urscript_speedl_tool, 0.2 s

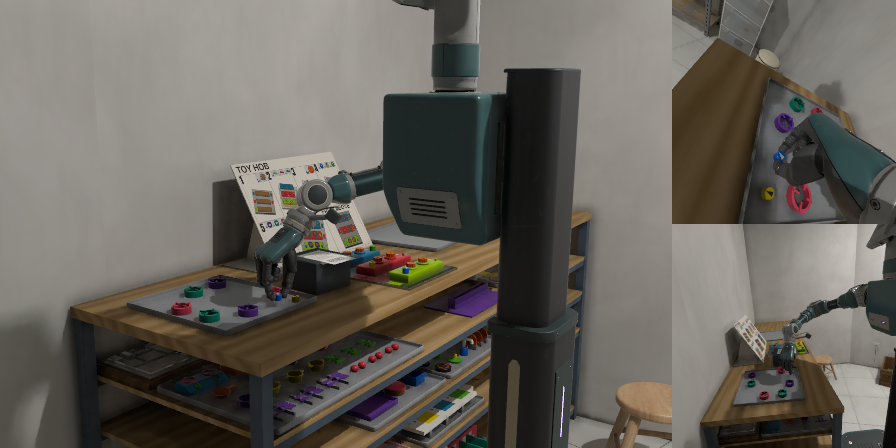R -123 450 1505, 1 100 0, -82 1 -57, 3, tips 15 34 124, 16 60 125, 7 44 71, -10 40 63, -21 39 57. Base. Camera 484, 0 20 98, 100 0 0

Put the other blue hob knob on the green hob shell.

speedl(in_tool([-0.001, -0.054, -0.175, -0.01, 0.01, 0.71]), a=5)
rq_move(255)
set_thumb([0.000, 0.000, 0.000])
set_index([0.000, 0.000, 0.000])
set_middle([0.000, 0.001, -0.011])
set_ring([0.000, 0.000, -0.011])
set_little([-0.005, 0.000, -0.004])
set_base([0.000, 0.000, 0.00])
